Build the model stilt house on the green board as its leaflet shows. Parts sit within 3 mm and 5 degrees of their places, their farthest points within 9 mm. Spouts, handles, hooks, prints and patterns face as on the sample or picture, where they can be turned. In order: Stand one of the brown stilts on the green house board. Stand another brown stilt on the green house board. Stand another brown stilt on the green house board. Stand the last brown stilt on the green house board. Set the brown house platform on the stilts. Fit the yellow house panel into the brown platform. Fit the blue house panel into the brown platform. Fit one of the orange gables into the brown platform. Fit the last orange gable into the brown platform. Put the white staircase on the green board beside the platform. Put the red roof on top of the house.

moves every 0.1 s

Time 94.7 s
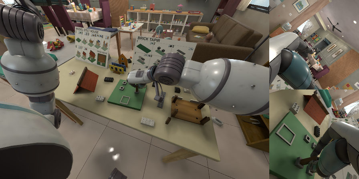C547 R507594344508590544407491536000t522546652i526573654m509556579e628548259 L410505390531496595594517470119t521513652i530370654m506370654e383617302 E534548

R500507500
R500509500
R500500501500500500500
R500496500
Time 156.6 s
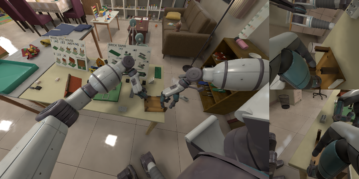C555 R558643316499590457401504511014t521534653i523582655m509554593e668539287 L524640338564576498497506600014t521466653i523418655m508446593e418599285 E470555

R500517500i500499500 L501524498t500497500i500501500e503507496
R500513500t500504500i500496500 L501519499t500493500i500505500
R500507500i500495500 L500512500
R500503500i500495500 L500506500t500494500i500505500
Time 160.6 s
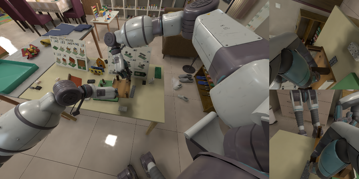C555 R492619364543590496483503401001t522541653i524570655m509555579e569535365 L468620330507577563400507502000t522456653i525427655m509445579e364597218 E470555

R494500503e489500501 L499499500501496500500
Lt503485495m500499499
hold
R501501500
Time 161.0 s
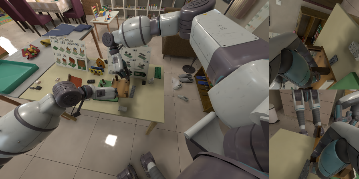C555 R490619364544590497485504401001t522541653i524570655m509555579e566535365 L468619330505577564400507500000t522456653i525427655m509444578e363597217 E470555

hold
hold
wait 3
R496500502500496500500 L499500500499497500500
R490500506499493500500 L498500501499493500500
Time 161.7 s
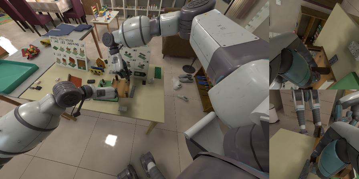C555 R490619365544590497485504401001t521541653i524570655m509555579e565535365 L468619330505577564400507500000t522456653i525427655m509444578e363598217 E470555

R481500510499488500500 L496500502499488500500
R473500514499484499500e456501501 L495499504499484500500
R468500515500480499500e450499499 L496498505499481500500
R467500514500479499500e449499497 L496498506500479500500
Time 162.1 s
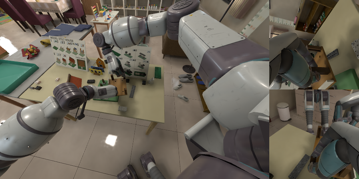C555 R480619370544590505508502400001t521541653i524570655m509555579e549536366 L466619331492578562403507478000t522456653i525427655m509444578e367603217 E470555

R468500513500479500500e451495495 L497499507500479500500
R469500512501479500500e449488493 L500500508500479500500
R469499511501479500500e453487491 L500500510501479501500
R470500510501479500500e457493490 L501501511501479501500
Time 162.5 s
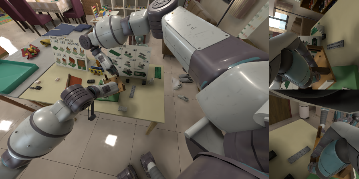C555 R467619376540590517536501407001t522541653i524570655m509555579e529533363 L464619334475579556413507451000t522456653i525427655m509444578e376613220 E470555

R470501509501479500500e460493489 L501501512500479500500
R471501508501479500500e459486487 L502500514500479500500
R473502506501479500500e463487487 L502502515500479501500
R473500506501479500500t501516495i502486495m500501499e469493488 L502501516501479501500
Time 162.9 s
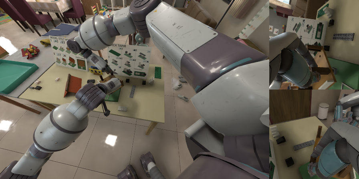C555 R455619380534590528561501421001t522541653i524570655m509555579e513529358 L464619339460579546431507428000t522456653i525427655m509444578e388622228 E470555

R474501505501478500500e474497489 L503502517500479501500
R475503503500478500500e477499490 L503503518500479501500
R476502502500479500500e480495490 L503502520500479501500
R478503501501479500500e484497492 L502503520500480501500
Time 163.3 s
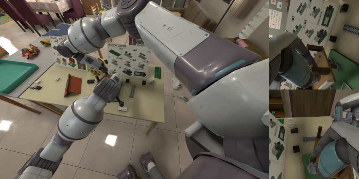C555 R444620383525590536582501442002t522541653i524570655m509556578e503528354 L464621346448579532456507411000t523456653i525427655m509444578e403628239 E470555

R479503500501479500500e488500494 L502502520500480501500
R480502498500479500500 L501502521500480501500
R482503497500480500500 L501503521500480501500
R485504497501481501500 L500503520501481501500
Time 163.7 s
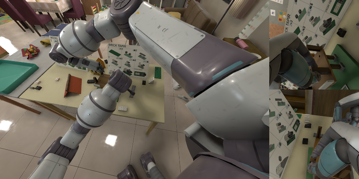C555 R435621383514590542595500468002t522540653i524570654m509556578e498528351 L464622354441579515483506402000t523457653i525428655m509444578e416630251 E470555

R490506497500486501500 L500505514501486501500
R495507498500491500500 L500507508500492500500
L499505504500497500500
R500503499 L499502501
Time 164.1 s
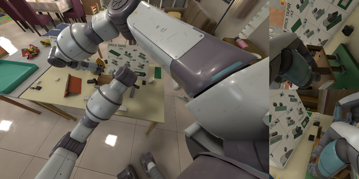C555 R431623382507590544598500482002t522540653i524569654m509556578e497528350 L465624357439579507497506400000t523457653i525428655m509444578e423630255 E470555

hold
hold
R501503499 L500502500499500500500
R501506499499499500500 L500505500
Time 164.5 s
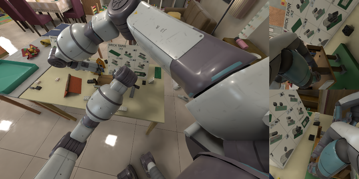C555 R431624382507590544598501482002t522541653i524570655m509556578e497528350 L465624358439579506497506400000t523457653i525428655m509444578e423630255 E470555

R501508499498499500500 L501506501498499500500
R501507500498499500500 L501506501
R501505500 L501503500499500500500
R501502500
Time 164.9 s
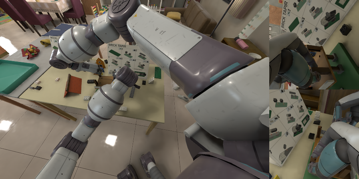C555 R431627382507591542599500484002t522541653i524570655m509556578e497530350 L465626358439579504498504400000t523457653i525428655m509444578e424630255 E470555

hold
hold
R501499501500501501500
R501498501 L500500501501500501500
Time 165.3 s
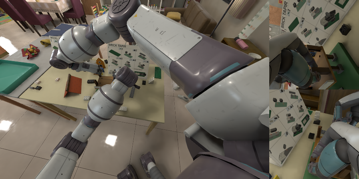C555 R431626382507591542599500483001t522541653i524570655m509556578e497530351 L465626357439579504498504400000t523457653i525428655m509444578e424630255 E470555

hold
L499500500
hold
hold
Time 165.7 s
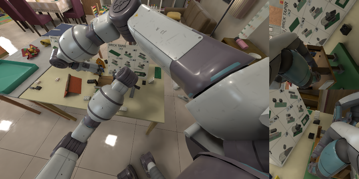C555 R431626382506591542598501483002t522541653i524570655m509556578e497530351 L465626358439579505498505400000t523457653i525428655m509444578e424630255 E470555

L500500500
R500500500
Rt501518494
R500501499 L499501500
R500502499 L499502500
R500503500t501517495 L499503500
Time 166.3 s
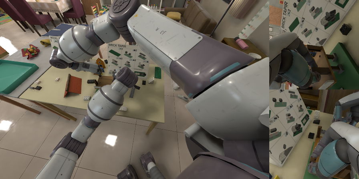C555 R431627382506591542598501483001t522541653i524570655m509556578e497530351 L465627358439579505498505400000t523457653i525428655m509444578e424630255 E470555

R500504500e498500499 L499504500
R500505500e499500499 L500504500
R500504499500499500500e498500499 L500504500
hold
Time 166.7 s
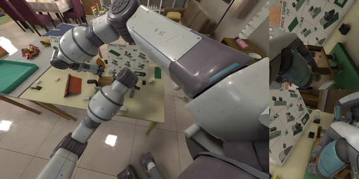C555 R431628382506591542599501483001t522541653i524570655m509556578e496530350 L465628358439579505498505400000t523457653i525428655m509444578e424631254 E470555

R500501500
L499501500
hold
hold
R500501500 L500502500
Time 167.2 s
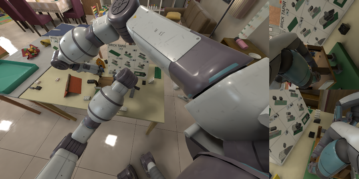C555 R431629382506591542599501483001t522541653i524570655m509556578e496531350 L465629358439579505498505400000t523457653i525428655m509444578e423631254 E470555

R500502499501500500500 L500503500
R500503499 L500504500
R500503500501500500500 L500504500501500499500
hold
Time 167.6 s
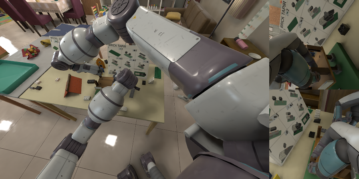C555 R431629383506590543599501483001t522541653i524570655m509556578e496531351 L465629358439579506498506400000t522456653i525427655m509444578e424631254 E470555

R500503500 L499503500500500500500
hold
hold
R500502500t500509498i501493498 L499502501t502492498i501508498
R500501500t500501500i500499500 L499500501t500499500i500501500
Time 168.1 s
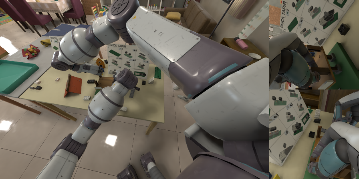C555 R431629382506590543599501483002t522541653i524570655m509556578e496531351 L465629358439579506498506400000t522456653i525427655m509444578e424632254 E470555

R500500501t500499500i500501500 Lt500501500i500499500
hold
Rt500500499i500501500 Lt500500499i500499500
Rt500499500i500501500 Lt500501500
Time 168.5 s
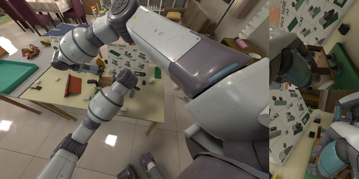C555 R431629382506590543599501483004t522539653i524572655m509556578e496531350 L465629358439579506498505400003t521458653i525425655m509444578e424631253 E470555

Rt500496500i499505500m500500501 Lt500505500i499495500m500500501
Rt500492500i499511499m500500502 Lt500509500i498491499m500500502
Rt500494500i499509500m500499509 Lt500507500i499493500m500501509
Rt500498500m500499506 Lt500503500m500501506
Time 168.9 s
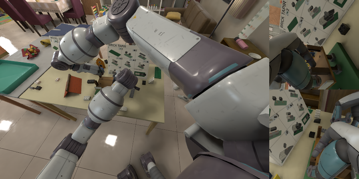C555 R431629382506590543599501483016t522532653i523581655m509555584e496531350 L465629358439579506498506400015t521466653i523417655m509445584e424631253 E470555

R500499500t500501500m500499509 L500498500m500501509
R500495500t500502500m500500506 L500494500i500501500m500500507
R501487500m500500506 L500487500m500500506
R501477500 L501478500e498492512
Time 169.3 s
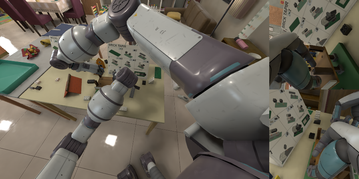C555 R431625382506590543599501483014t522534653i523582655m509554592e497529351 L465626358439579506498506400014t521466653i523418655m509446592e424631254 E470555

R500470500 L501471500
R500469500e504479500 L500468500m500500501
R500473500 L500473500
R500481500 L500480500
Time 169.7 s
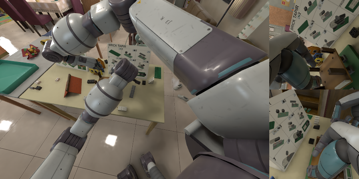C555 R431613382506590543599502483014t522534653i523582655m509554592e499522351 L465614358439579506498506400014t521466653i523418655m509446593e424627261 E470555

R500490500 L500490500
R500496500
hold
hold
hold
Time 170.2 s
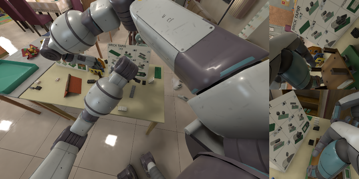C555 R431612382506590543599501483014t522534653i523582655m509554592e500520351 L465612358439579506498506400014t521466653i523418655m509446593e424626262 E470555

Lt500501500i500498500
Lt500510502i500487502m499498508
Lt500526503i502472503m498488536
Lt500539500i507463500m498456556
Lt501533498i507467496m500431548
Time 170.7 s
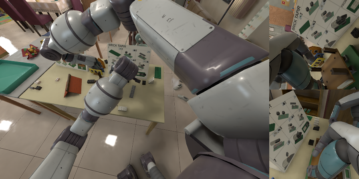C555 R431612382506590543599501483014t522534653i523582655m509554592e500520351 L465612358439579506498506400059t521491656i526389658m507433631e424626262 E470555

Lt500523496i508481496m502439523
Lt500511497m503469503
Lm502487500
hold
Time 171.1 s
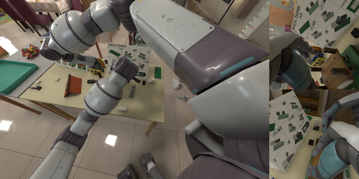C555 R431612382506590543599501483014t522534653i523582655m509554592e500520351 L465612358439579506498506400119t521513652i533371654m509373654e424626262 E470555

hold
hold
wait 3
R500497503502500501500 Lt500492502i500504501m500503500
R501492508505501502500 Lt500489502i500508501m500506500
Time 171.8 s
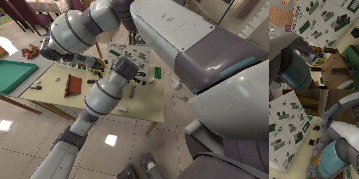C555 R431611383506589545599502483014t522534653i523582655m509554592e500520351 L465612358439579506498506400117t521510653i534373655m509371655e424626262 E470555

R504485514510503504500 Lt500487501i500510500m500509499
R506479519515504506500 Lt500488500i500510500m500510500
R507475523517505508500e512479502 Lt500490500i500510500m500511500
R508476523517505508500e512478501 Lt500491500i500510500m500511500
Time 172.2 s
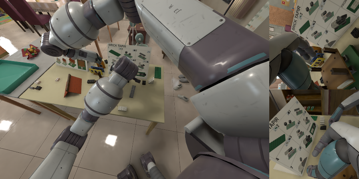C555 R433602392501578562597515479014t522534653i523582655m509554592e504514352 L465612358439579506498506400089t522495654i533387655m509384655e424626262 E470555

R511476522517507508500 Lt500490500i500510500m500511500
R513479520517508508500 Lt500489500i500510500m500511500
R515479519517508509500 Lt500490500i500511500m500511500
R516481518516509510500 Lt500491500i500511500m500511500
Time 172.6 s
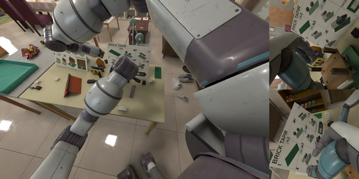C555 R439592401500561579591532475014t522534653i523582655m509554592e510507353 L465612358439579506498506400063t522482654i533401655m509398654e424625262 E470555

R518482516514510510500 Lt500492500i500511500m500511500
R520484514514510510500 Lt500492500i500511500m500511500
R522486512513510511500e519489504 Lt500491500i500511500m500511500
R522487512513511511500 Lt500491500i500511500m500511500
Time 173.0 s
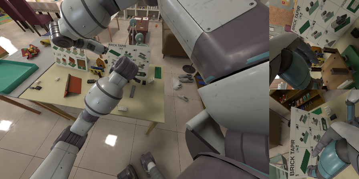C555 R448584407504545589581551470014t522534653i523582655m509554592e518503355 L465612358439579506498506400038t522472654i533415655m509412655e424626262 E470555

R523487511513511511500 Lt500490500i500511500m500511500
R523490509512511511500 Lt500489500i500506500m500511500
R524489508512512512500 Lt500495500i500505500m500505500
R525490508511512512500 Lt500496500m500504500
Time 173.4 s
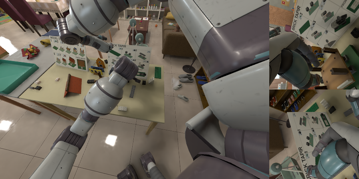C555 R458579411513530595566569469014t522534653i523582655m509554592e526501357 L465612358439579506498506400018t522462654i533424655m509423655e424626262 E470555

R525492507511512512500e523496504 Lt500498499i500503499
R526493505511512512500e521495503 Lt500493498i500504499m500504499
R526494504511512512500 Lt500499500i500501500m500501500
R526494503511512512500 Lt499500500i500499500
